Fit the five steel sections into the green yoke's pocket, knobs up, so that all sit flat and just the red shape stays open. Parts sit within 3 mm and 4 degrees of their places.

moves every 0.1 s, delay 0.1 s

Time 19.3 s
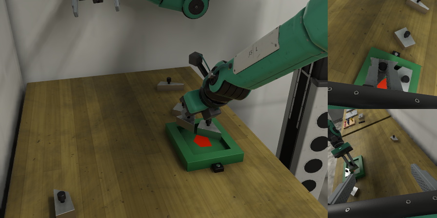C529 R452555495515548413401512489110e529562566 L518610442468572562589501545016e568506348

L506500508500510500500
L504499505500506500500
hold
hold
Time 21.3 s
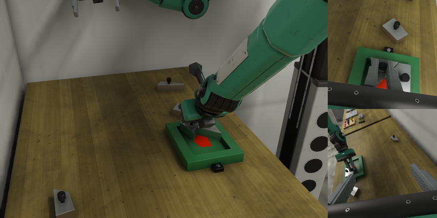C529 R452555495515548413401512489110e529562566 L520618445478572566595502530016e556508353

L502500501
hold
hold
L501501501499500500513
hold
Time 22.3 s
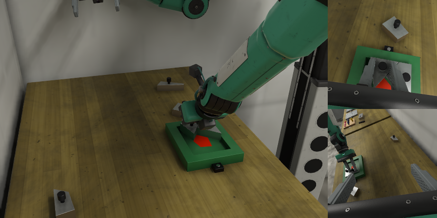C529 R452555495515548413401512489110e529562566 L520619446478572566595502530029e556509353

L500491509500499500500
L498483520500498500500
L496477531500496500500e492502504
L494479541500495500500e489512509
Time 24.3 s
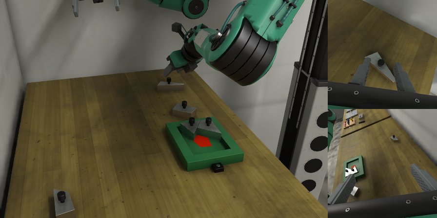C529 R452555495515547413401512489110e529562566 L508613518458572555580501560047e539551398

hold
hold
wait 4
L500504501
L498508503
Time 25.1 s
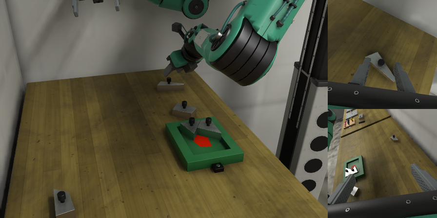C529 R452555495515547413401512489110e529562566 L508613518458572555580501560047e539551398

L497512506
L496514507500500500492
L497514507
L498511505500500500487
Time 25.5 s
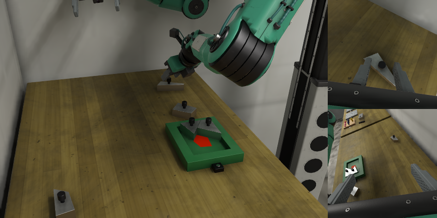C529 R452555495515547413401512489110e529562566 L506619520458572555580501560038e539553401

L499507503
L500504501
hold
hold
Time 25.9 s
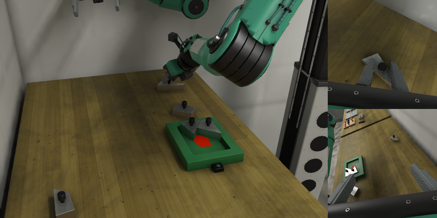C529 R452555495515547413401512489110e529562566 L505622522458572555580501560030e539554403

L501499500500500500470
hold
hold
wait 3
L501496498500499500500
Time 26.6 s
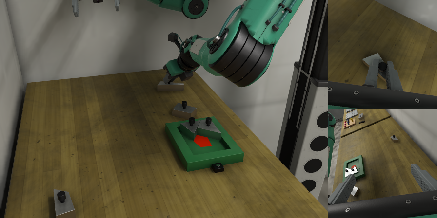C529 R452555495515547413401512489110e529562565 L505622521458572556580501560015e539554403

L501490495500497500500
L502479490500493500500
L503471483500488501500
L504467476500484501500e521504484
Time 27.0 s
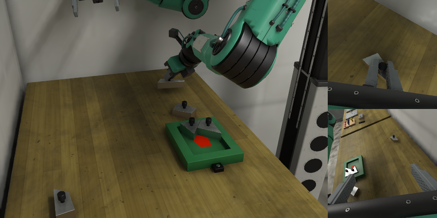C529 R452555495515547413401512489110e529562566 L505616518454572552575501566015e541554401

L505466473500482500500
L504468472500481500500
L503472472501481500500
L504481472501480501500
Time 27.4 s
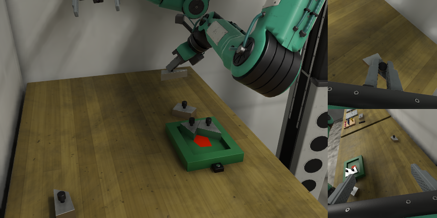C529 R453555495515547413401512489110e529562566 L507603506442572537555501583015e549555394

L505490472500480501500
L505495472500481500500
L504497472500481500500
L505499472500480500500
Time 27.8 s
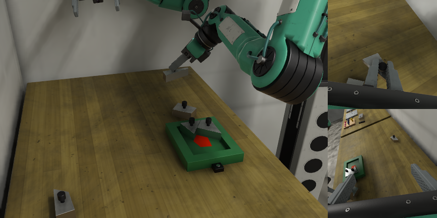C529 R452555495515547413401512489110e529562566 L508599494434572520529500596015e558558391

L505500472500480500500
L505499472500481501500
L505499472500481501500
L506499472500481500500
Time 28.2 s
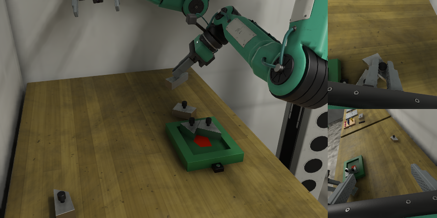C529 R452555495515547413401512489110e529562566 L510599481430572500500500600015e566560390

L505499472499481500500
L505499472499481500500
L505499472500480500500
L506498472500480500500
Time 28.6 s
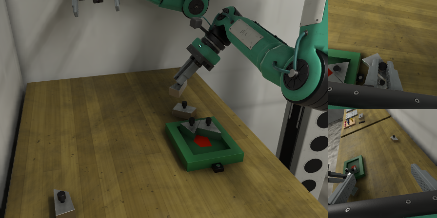C529 R452555495515547413401512489110e529562565 L511599469434572480471500596015e573561390

L506498472500481501500
L506499473500481501500
L506499472499481500500
L506500473499481500500
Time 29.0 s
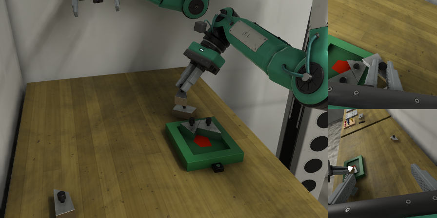C529 R452555495515547413401512489110e529562565 L513599456442572462445500583015e578562390

L506503473500481500500
L506507473500481500500
L506510473499481501500
L506513474499481501500
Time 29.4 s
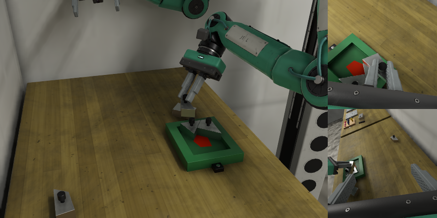C529 R452555495515547413401512489110e529562565 L515602444455572447423500564015e583563390

L506514476500483500500
L505513481500487500500
L503511487500491501500
L502508494500495500500
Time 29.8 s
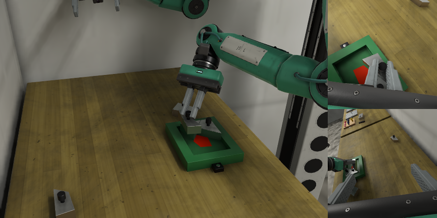C529 R452555495515548413401512489110e529562565 L517609434468572438411499545015e587564391

L502504499
hold
hold
hold
hold
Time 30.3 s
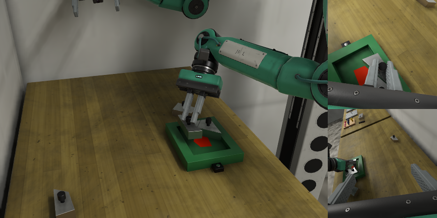C529 R452555495515547413401512489110e529562565 L517611433470572437409500542015e588564391

L501499501499500501500
L500501501
L501502501
L501502501
L501502501
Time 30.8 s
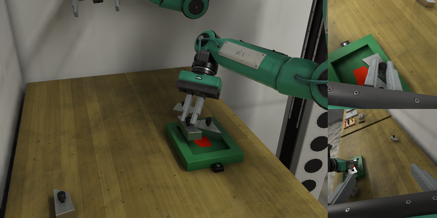C529 R452555495515547413401512489110e529562565 L517612433470572437409499542015e588564392

L501503501
L502505501
L502507501
L501507501
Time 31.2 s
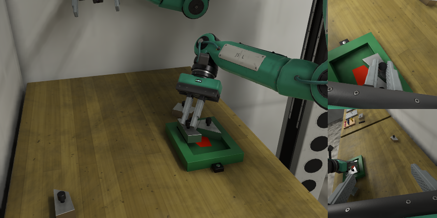C529 R452555495515548413401512489110e529562565 L517614433470572437409499542015e588565392

L500506502
L500505503
L501503502
L501501502
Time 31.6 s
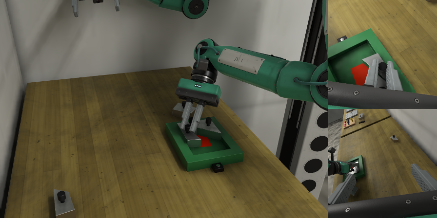C529 R452555495515548413401512489110e529562565 L517618433470572437409499542015e588565393

hold
hold
hold
L501501501501500500513
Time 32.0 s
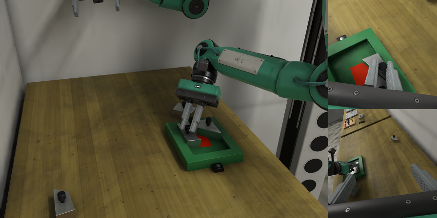C529 R452555495515547413401512489110e529562565 L517618433470571437409499542015e588565394

hold
L501500500
hold
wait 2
L501496500
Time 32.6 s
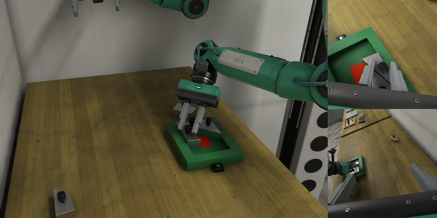C529 R452555495515547413401512489110e529562565 L517618433470572437409499542028e588565393

L500491500
L499483499
L496477496499501500500
L487479488499504500500
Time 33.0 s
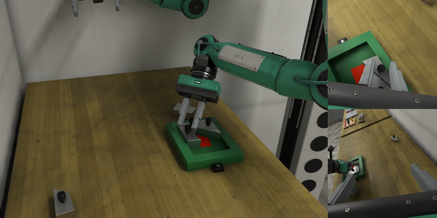C529 R452555495515547413401512489110e529562565 L516613433470572437410499543028e588565392

L478486480499507500518
L470493473499510500500
L465497468499512501500
L463499466500512501500
